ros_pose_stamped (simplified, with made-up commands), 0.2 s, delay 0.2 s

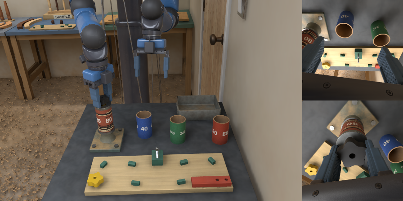R 616 -29 176, 0 0 -100, -82 57 0, 44. L 520 137 230, 25 -4 -97, 18 98 0, 94. Base. Camera 1460 192 640, -87 -6 -48, -4 100 -4
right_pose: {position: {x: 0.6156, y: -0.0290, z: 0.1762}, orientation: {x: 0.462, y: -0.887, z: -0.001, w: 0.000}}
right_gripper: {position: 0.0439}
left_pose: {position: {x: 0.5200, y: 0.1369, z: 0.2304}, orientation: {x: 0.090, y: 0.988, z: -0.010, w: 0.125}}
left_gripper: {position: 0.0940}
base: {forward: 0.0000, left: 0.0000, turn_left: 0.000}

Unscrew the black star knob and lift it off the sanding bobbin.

right_pose: {position: {x: 0.6152, y: -0.0316, z: 0.1769}, orientation: {x: 0.782, y: -0.624, z: -0.001, w: 0.001}}
right_gripper: {position: 0.0320}
left_pose: {position: {x: 0.5196, y: 0.1361, z: 0.2306}, orientation: {x: 0.090, y: 0.988, z: -0.010, w: 0.125}}
base: {forward: 0.0000, left: -0.0001, turn_left: 0.000}
